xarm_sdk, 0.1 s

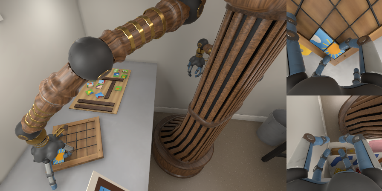R 265 -241 23, 0 0 -100, 1 100 0, 50, tips 0 -35 178, 35 0 179, 0 35 179, -35 0 179. L 124 944 25, 0 0 -100, -29 -96 0, 45, tips 0 34 163, 136 0 165, 0 -31 163, -136 0 165. Base. Camera -362 755 785, 59 -41 -70, -56 -83 2
right.set_servo_cartesian([264.9, -241.4, 23.3, 179.9, -0.2, 179.6])
right.set_gripper_position(216)
right.move_thumb(0.0, -34.6, 178.5)
right.move_index(34.6, 0.0, 178.8)
right.move_middle(0.0, 34.6, 178.8)
right.move_ring(-34.6, 0.0, 178.8)
left.set_servo_cartesian([124.2, 943.9, 24.7, -179.9, -0.3, -16.9])
left.set_gripper_position(195)
left.move_thumb(0.0, 33.6, 163.3)
left.move_index(136.3, 0.0, 165.4)
left.move_middle(0.2, -30.8, 162.8)
left.move_ring(-135.7, 0.0, 165.3)
base.move(0.0, 0.0, 0.0)

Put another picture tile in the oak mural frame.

right.set_servo_cartesian([264.9, -241.1, 23.4, 179.9, -0.2, 179.6])
right.set_gripper_position(214)
right.move_thumb(0.0, -34.7, 178.2)
right.move_index(34.3, 0.0, 178.9)
right.move_middle(0.0, 34.3, 178.9)
right.move_ring(-34.3, 0.0, 178.9)
left.set_servo_cartesian([123.5, 944.1, 24.2, -180.0, -0.2, -16.8])
left.set_gripper_position(181)
left.move_thumb(0.0, 31.8, 162.5)
left.move_index(136.3, 0.0, 165.5)
left.move_middle(0.1, -29.0, 162.1)
base.move(-0.2, 0.0, 0.0)
